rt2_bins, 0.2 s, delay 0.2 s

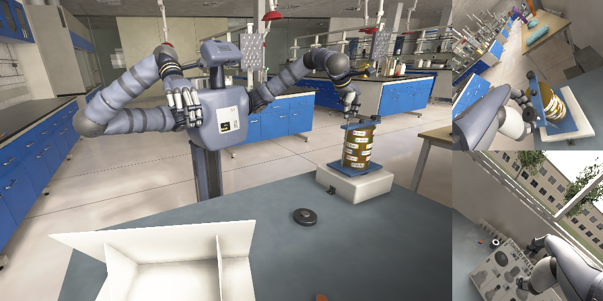R 420 -345 427, 26 -6 -96, 94 -20 26, 46, tips 15 16 125, 24 78 126, 6 78 125, -10 40 66, -22 39 60. L 526 289 349, 1 3 -100, 0 -100 -3, 25, tips 14 -27 124, 23 -67 125, 7 -67 125, -10 -43 55, -22 -42 51. Base. Camera 935 -609 574, -75 54 -38, 60 80 -5

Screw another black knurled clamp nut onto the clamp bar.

0 128 128 128 128 128 128 132 128 128 128 128 128 128 128 128 128 128 128 128 128 128 128 128 128 124 128 128 128 229 128 128 128 128 128 128 128 128 128 128 128 128 128 128 128 128 128 128
